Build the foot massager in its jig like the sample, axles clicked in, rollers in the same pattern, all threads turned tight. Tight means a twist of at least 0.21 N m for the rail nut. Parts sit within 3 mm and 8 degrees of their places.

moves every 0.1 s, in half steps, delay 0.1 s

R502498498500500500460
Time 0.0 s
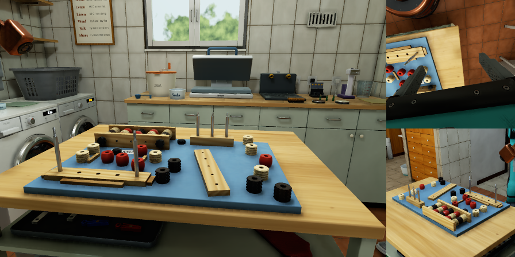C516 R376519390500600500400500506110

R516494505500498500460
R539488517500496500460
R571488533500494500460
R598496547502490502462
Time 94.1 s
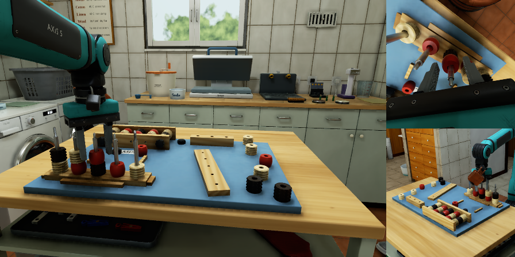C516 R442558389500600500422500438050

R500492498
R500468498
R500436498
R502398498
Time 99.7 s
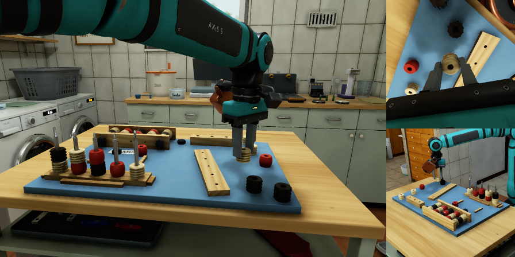C516 R525554390500600500422500437035

R366446495
R366446493
R366446493
R368446493
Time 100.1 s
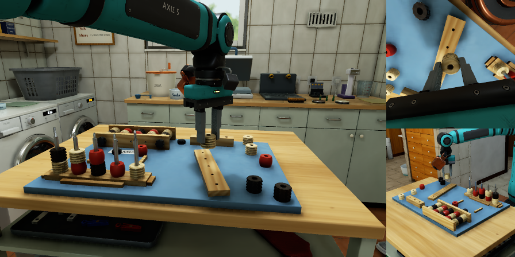C516 R504546389500600500422500437035

R368446493
R368446495
R366446493
R366448495
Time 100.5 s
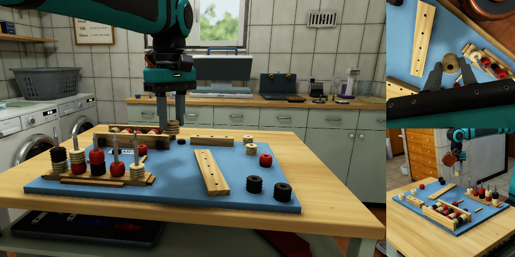C516 R485538389501600500422500437035

R366452493
R368472495
R378494494
R410522495
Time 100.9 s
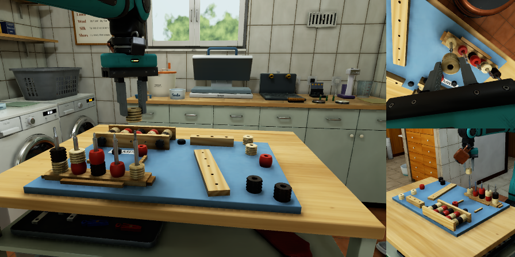C516 R463532388501600500422500437035

R446538496
R478534499
hold
hold
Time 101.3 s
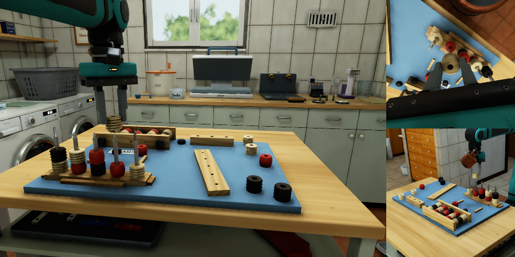C516 R454537388500600500422500437035

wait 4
R500500498
hold
hold
hold
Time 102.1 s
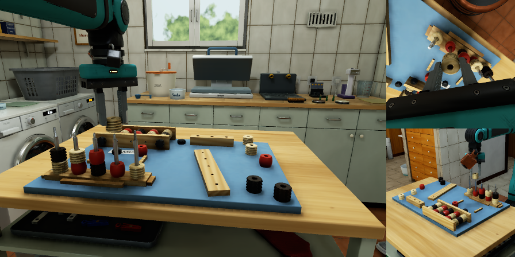C516 R454537388500600500422500437035

R502510498
R502524498
R500538498
R500548498
R500564498
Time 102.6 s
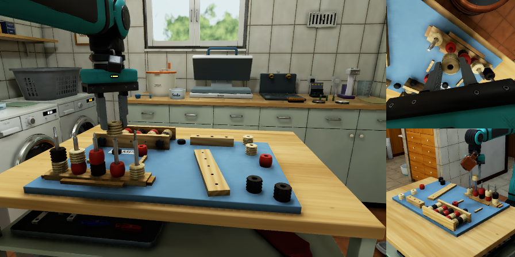C516 R455541388500600500422500437035

R500580498
R500580498500500500490
R500568498500500500490
R500542498502500500490
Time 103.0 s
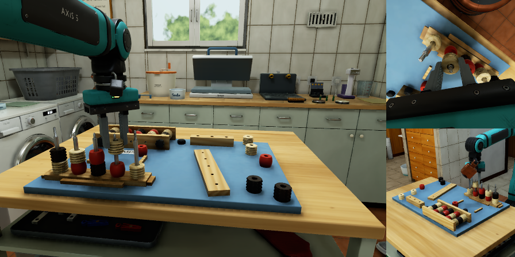C516 R454553388500600500422500437031

hold
hold
hold
hold
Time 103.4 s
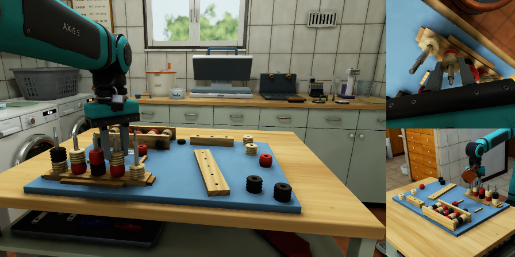C516 R454558388500600500422500437031

hold
R500500498500500500519
hold
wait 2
R500480498
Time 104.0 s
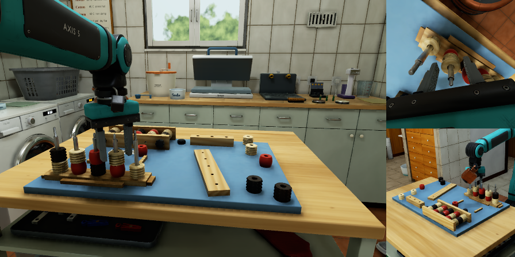C516 R454558388500600500422500437050

R500452498
R502414498
R504380498
R528380493
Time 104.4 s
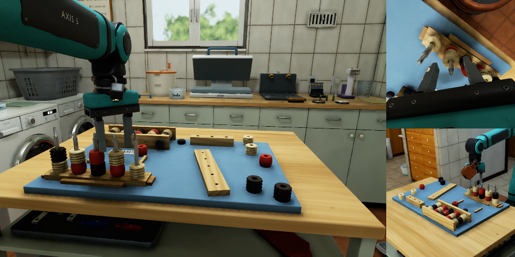C516 R455547388500600500422500437050

R566402488
R605448482
R629492479
R639524477
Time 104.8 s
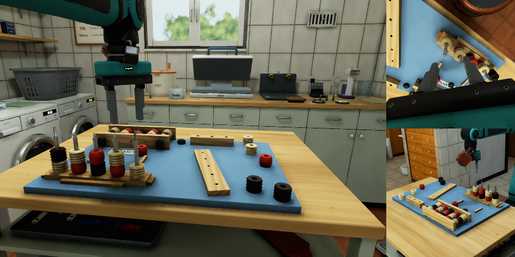C516 R468536386499600501422500437050

R643540477
R643546477
R643550477
R643550477
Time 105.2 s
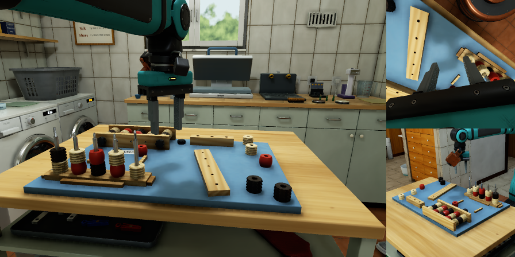C516 R488542383499600500422499437050

R643550475
R643550475
R643550475
R639550477
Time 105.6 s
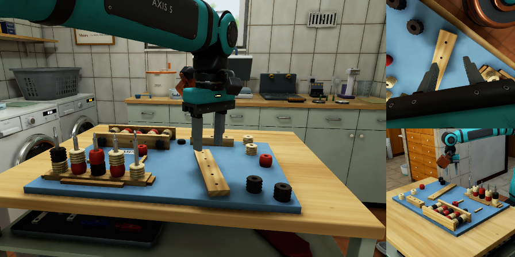C516 R511550380499600501422499437050

R633550479
R607548482
R573544487
R536534491
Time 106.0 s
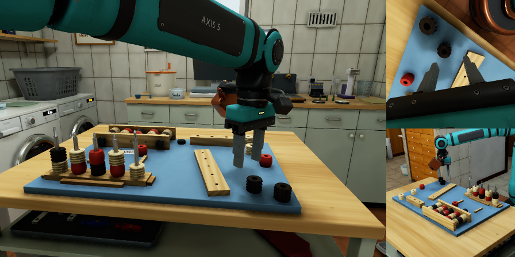C516 R532558377499600501422499437050

R512520494
hold
hold
hold
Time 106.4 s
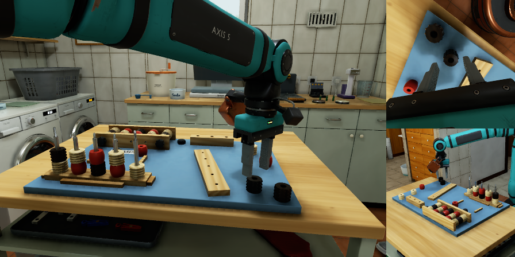C516 R535562376500600500422500437050

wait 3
R496496500
hold
hold
R498498498
hold
hold
R498514498
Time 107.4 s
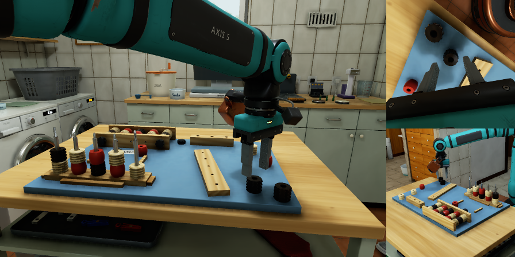C516 R535561376500600500422500437050

R498528498
R498540498
R498540498
R498528498
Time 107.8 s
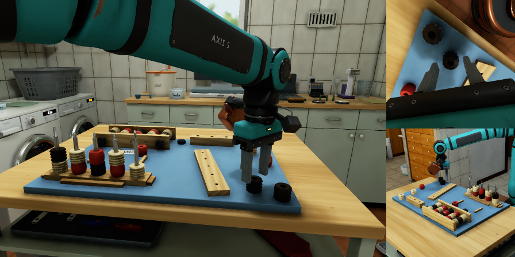C516 R535566376500600500422500437050

hold
hold
hold
hold
R498496498500500498460
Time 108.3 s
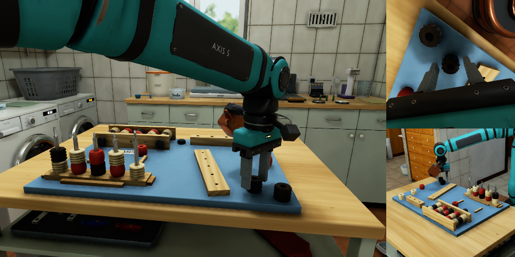C516 R535569376500600500422500437050

R498496498500500498460
R498498498500500500460
R498498498500500500490
R492486500500500500490
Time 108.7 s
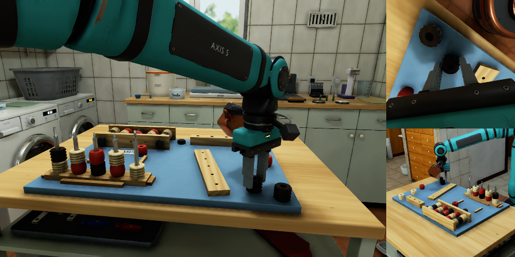C516 R535569376500600500422500437036

R478464501500500500490
R450442506
R418428511
R391424514
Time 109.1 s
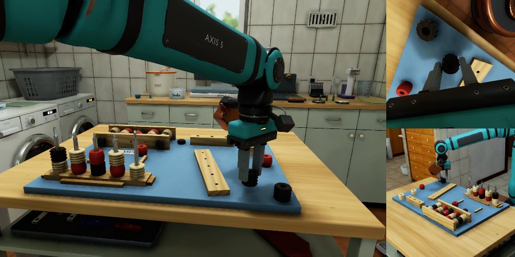C516 R530564377500600500422500437036

R379426516
R373428516
R373430518
R371428517
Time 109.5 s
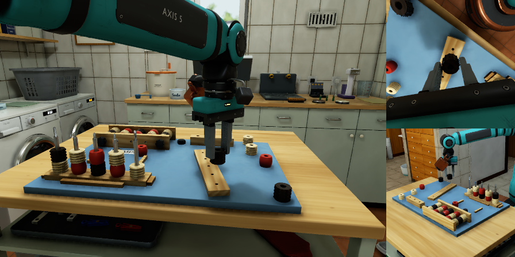C516 R511552380501600500422500437036

R373430518
R373430518
R373430518
R371434517
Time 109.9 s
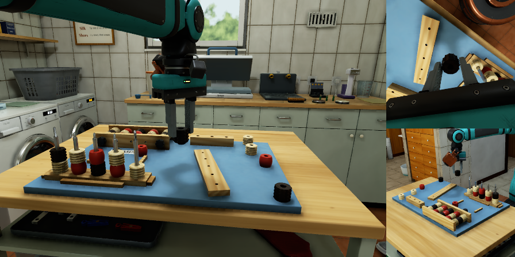C516 R488539383501600500422501437036

R371442517
R387464514
R418496509
R452516506
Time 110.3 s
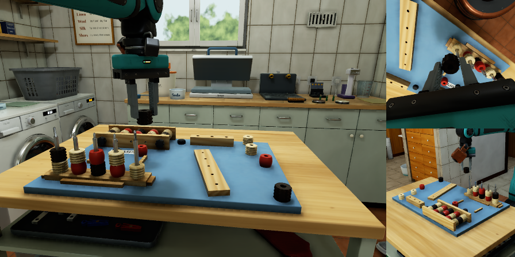C516 R471532386501600500422501437036

R478518503
hold
hold
hold
